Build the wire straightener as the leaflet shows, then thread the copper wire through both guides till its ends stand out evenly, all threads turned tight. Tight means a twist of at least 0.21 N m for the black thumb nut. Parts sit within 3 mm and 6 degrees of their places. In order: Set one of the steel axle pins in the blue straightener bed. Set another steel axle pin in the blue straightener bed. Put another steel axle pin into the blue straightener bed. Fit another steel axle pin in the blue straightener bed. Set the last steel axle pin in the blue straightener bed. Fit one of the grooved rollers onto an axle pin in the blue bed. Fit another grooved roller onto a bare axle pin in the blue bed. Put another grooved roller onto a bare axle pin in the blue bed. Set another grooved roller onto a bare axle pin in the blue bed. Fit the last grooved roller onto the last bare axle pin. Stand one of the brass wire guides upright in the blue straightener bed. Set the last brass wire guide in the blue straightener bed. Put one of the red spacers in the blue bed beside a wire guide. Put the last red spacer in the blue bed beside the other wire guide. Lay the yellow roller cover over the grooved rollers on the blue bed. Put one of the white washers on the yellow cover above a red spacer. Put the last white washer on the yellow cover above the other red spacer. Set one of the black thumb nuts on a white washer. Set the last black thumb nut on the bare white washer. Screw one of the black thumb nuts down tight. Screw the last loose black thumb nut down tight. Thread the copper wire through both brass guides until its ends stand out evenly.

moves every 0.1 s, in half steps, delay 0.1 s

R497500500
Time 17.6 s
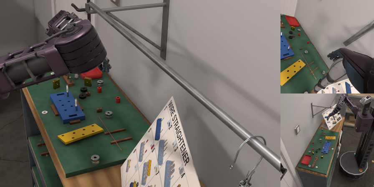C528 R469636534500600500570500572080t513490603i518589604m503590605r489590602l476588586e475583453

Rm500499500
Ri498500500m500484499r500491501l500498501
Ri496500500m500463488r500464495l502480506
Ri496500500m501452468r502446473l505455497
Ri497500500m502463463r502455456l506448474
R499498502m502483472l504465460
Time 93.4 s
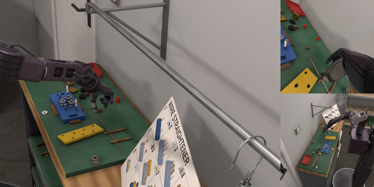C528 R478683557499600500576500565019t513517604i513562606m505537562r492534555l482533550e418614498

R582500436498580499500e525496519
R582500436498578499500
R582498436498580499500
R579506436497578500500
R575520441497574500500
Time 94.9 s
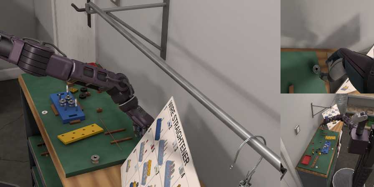C528 R513692530500600500591500458019t513517604i513562606m505537562r492534555l482533550e433619518

R496498502
R496500502
R499506507
R501514511
R502518515
R502520515501500498500
R501522508
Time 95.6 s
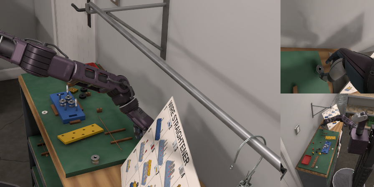C528 R514696533500600500591500458019t513517604i513562606m505537562r492534555l482533550e435621521

R499526504
R499522502e505508515
R497514500
hold
hold
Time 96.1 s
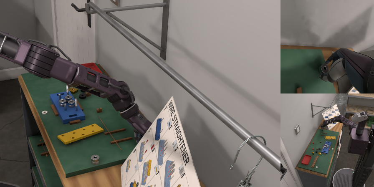C528 R514700533500600500591500458019t513517604i513562606m505537562r492534555l482533550e435623524

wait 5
Rt500504500i500495500
hold
Rt500504500i500495500
Rt500504500i500494500
Rt499500500i500498499
Rt500504499i500494498l500500499
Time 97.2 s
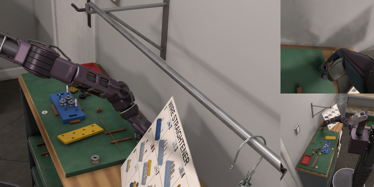C528 R514700533500600500591500458014t513520604i513557606m505537562r492534555l482533550e435623524

Rt501509498i501490497m500500497r500500497l500500498
R497496503t501512497i501489497l501500498
R495484503t501512497l501500498
R491466508500496500500t501512497i501489497m500500497r500500498l501501498
R473438522500486500500r500500498
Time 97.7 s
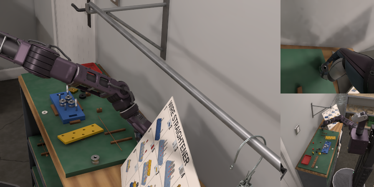C528 R513699533500600500591500458012t513521604i513555605m505537559r492534553l483533548e435621522

R449418540500476500500i502489497m500500497r500500498l500500498
R422410562500460500500m500500497r500500498l500500498
R402418579500448500500
R391446588502442501500m500500498r500500498l500500498
R387472593500442503500
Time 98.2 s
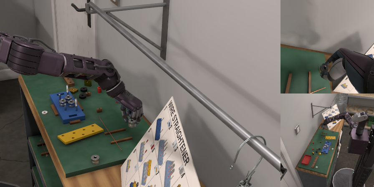C528 R497680547501600500599499487012t513521604i513556605m506537555r492534550l482534545e425613505

R389490594500440503500m500501498r500501498l500501498
R388498596499438502500
R387500593500440500500e494498492
R387500593502440501500e502498501
R389500594502440501500r499501499l500501500e511498509
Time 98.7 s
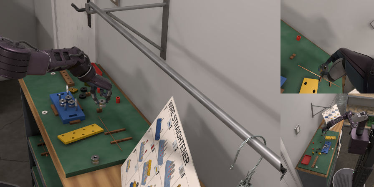C528 R470678569501600499593499537013t513521604i513556605m506538553r492535548l482535543e421613502

R387502593500440503500e520498520
R389502594500440503500
R387504593500440503500
R395520587502444501500
R406536577500450500500
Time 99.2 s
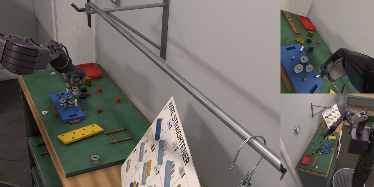C528 R442679592500600500563500578013t513521604i513556605m506538553r491536547l482535543e429614511

R430540559502462501500
R453534539502476501500
R477522517500488500500
R490512505
hold
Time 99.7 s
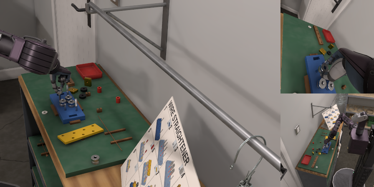C528 R430687602501600500542500591013t513521604i513556605m506538553r491536547l482535543e434618520

R499500502
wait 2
R499500502
hold
R500502503502500501500
R502502504
R500506503
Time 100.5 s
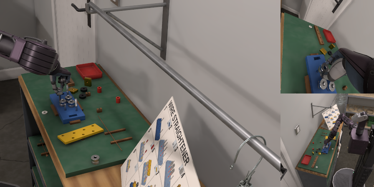C528 R430688603500600501542499591013t513521604i513556605m506538553r491536547l482535543e434619520

R499508502
R499508502
R499506502
R499506502
R499506502
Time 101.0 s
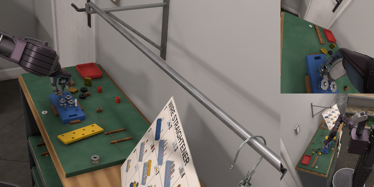C528 R430690603500600501542500591013t513521604i513556605m506538553r491536547l482535543e434620520

R499504502
hold
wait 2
R497508500e503496505
R497518500e503502508
R499524502e502510507
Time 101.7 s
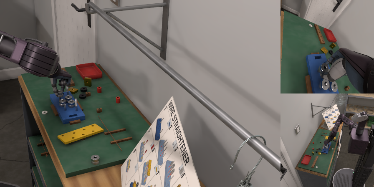C528 R430691603500600501542500591013t513521604i513556605m506538553r491536547l482535543e435620521

R499524502e499516504
Re499510502
hold
hold
hold
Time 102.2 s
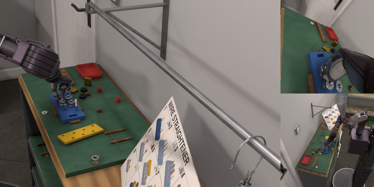C528 R430695603500600501542500591013t513521604i513556605m506538553r491536547l482535543e435622522

R499502502t501508498i501492498
Rt500502500i500498500
Rt500499500i500501500
R499498502t500497500i500503500
R498486499499502502500t500497500i500503500
R502470494499504502500t500501500i500499500
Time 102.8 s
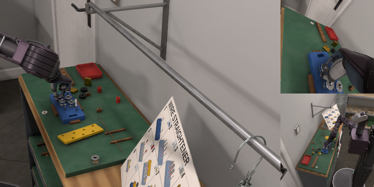C528 R430695603499600500542500591017t513518604i513558605m506538553r491536547l482535543e435622522

R510450477500510500500t500499500i500503500m500499502r500500501l500500501
R519438453498520499500t500499500m500500505r500497503l500498504
R533448423500534500500t500498500m500500505r500498505l500499503
R545470399500544500500i500502500m500500505r500499503l501498504
R553488384500550500500m500500504r500500502l500500503
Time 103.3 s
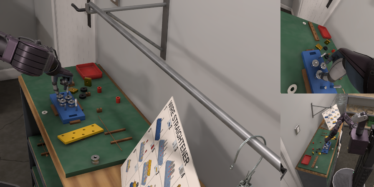C528 R435684591499600501558500582019t512518604i513561605m506537557r491533551l481534546e425616506

R554496380498552499500m500499504r500500502l500500501
R555500378498552499500l500500501
R555500378498552499500r500500502l501500501
R555500378498554499500r500500502
R557500377500554500500e434496466
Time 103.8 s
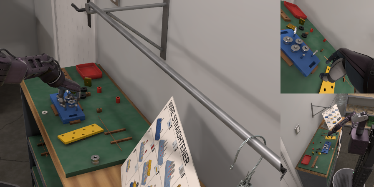C528 R450683560500600501588500548019t512517604i513562605m506536562r491533553l482534548e404614489

R557500380500552500500r500500502l500500501e446502474
R557500380498554499500e456504480
R555502378497554500500l500499501
R555504378497552500500
R553520387497550500500
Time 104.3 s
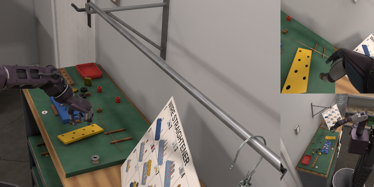C528 R464683529500600501600500504019t512517604i513562605m506536562r491533556l482533550e394614484

R546536402498544499500
R535538430498532499500
R522532456498520499500
R510520482
R503510497
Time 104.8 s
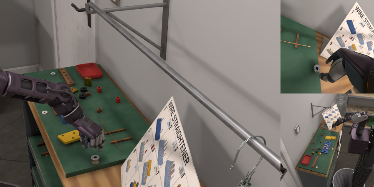C528 R473691509500600500597500475019t512517604i513562605m506536562r491533556l482533550e398614486

R499504502
hold
R499500502500502500500
hold
hold
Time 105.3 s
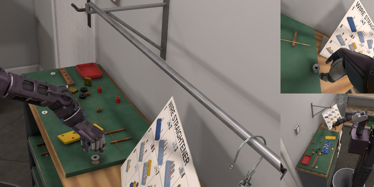C528 R473692509500600500597500474019t512517604i513562605m506536562r491533556l482533550e399614486

hold
hold
R500500503
R502500504
hold
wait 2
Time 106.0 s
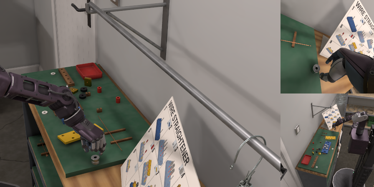C528 R473692509500600500597500474019t512517604i513562605m506536562r491533556l482533550e399614486

R501508508
R502514515
R506518518499498502500
R505520515
R504526511
R500528506
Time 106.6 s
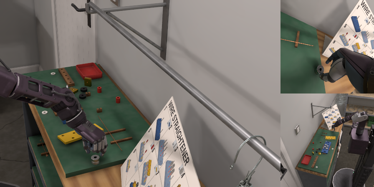C528 R475697512499600500597500475019t512517604i513562605m506536562r491533556l482533550e404614489

R499522502
R497514500
R499506502
hold
hold
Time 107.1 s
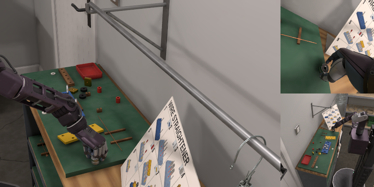C528 R474700513500600500597500475019t512517604i513562605m506536562r491533556l482533550e406615490

Rt500504500i500495500
R499500502
Rt500504500i500495500
Rt500504500i500495500
Rt500499500i500495500
Rt500501500i500498500
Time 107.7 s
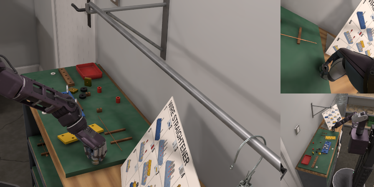C528 R474700513500600500597500475014t513520604i513556606m506536562r491533556l482533550e406615490

Rt501506499i501494498m500500499r500501499l501500499
R499498502t501512497i501491497m500500497r500500497l501500498
R499486504t501513497i501490497
R495466512500498500500t501513497i501489497m500500497l501500498
R485438532500494500500m500500497r500500498l501500498
R471420557500488500500r500500498
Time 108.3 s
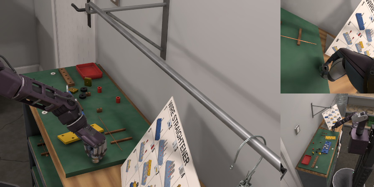C528 R473694515499600500597501476011t513522604i512556605m506536558r492533553l483533547e403614488

R455426588500482500500m500500497r500500498l500500498
R444444610500478500500
R438470623500474500500m500500497r500500498l500500498
R438488629500472500500
R438498629500474500500
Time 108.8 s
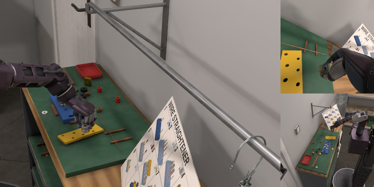C528 R461682538500600500600500493011t513522604i512556605m506536554r492533550l482533545e403613488

R435500629502474501500i502488497m500501499r500501498l500501499
R435500629502474501500
R436502625502474501500e586510572
R440504620500474500500
R448508606500478500500
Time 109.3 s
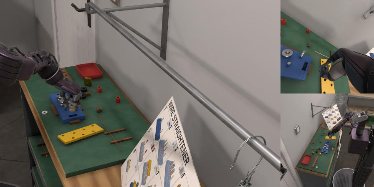C528 R446683569500600500599500515012t513522604i513556605m506537553r492534548l482534544e423616504

R459518581500482500500
R473522553502490501500t500512497r500501499l500501499
R487518524
R493510508500498500500
hold
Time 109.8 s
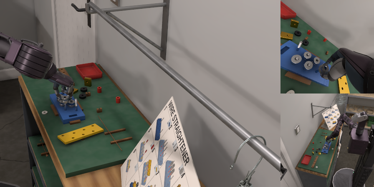C528 R438687584500600500597500525012t512522604i513556605m506537553r492535547l482535543e432620516

hold
R500500500r499501499
hold
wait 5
R499500504
R498502506
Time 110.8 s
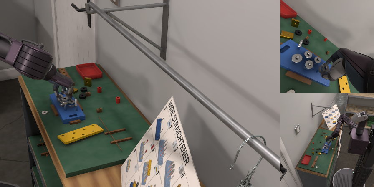C528 R438687584500600500597500526012t512522604i513556605m506537553r491536547l482535543e432620516

R498506506
R497508503
R497508500
R497506500
R499506502
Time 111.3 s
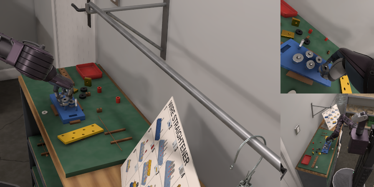C528 R438689584500600500597500526012t512522604i513556605m506537553r491536547l482535543e432621517

R499506502
hold
R499500502
Rt502511497r500501500
hold
hold
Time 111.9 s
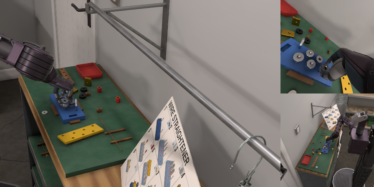C528 R438690584500600500597500526012t512522604i513556605m506537553r491536547l482535543e432622517

R499508502
R499518502e503504505
R499524502e505504504
R499522502
R497514500
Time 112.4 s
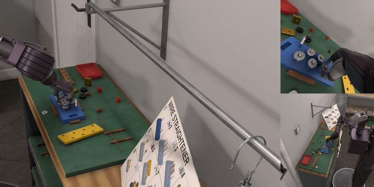C528 R438694585500600500597500526012t513522604i513556605m506537553r491536547l482535543e433623518

hold
hold
hold
R499500502t501506499i501494499
Rt499500500i500499500
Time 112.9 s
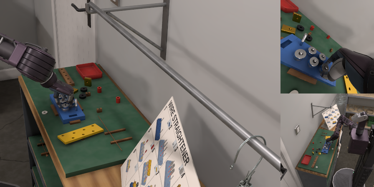C528 R438695584500600500597500526012t513522604i513556605m506537553r491536547l482535543e433623519

R499502502t500498500i500502500
R497498503t500496500i500504500
R498484506500498500500t500496500i500504500
R499464513500496500500t501500500i500500499
R500436537500484500500t500496500i500505500m500499504r500498502l500500502
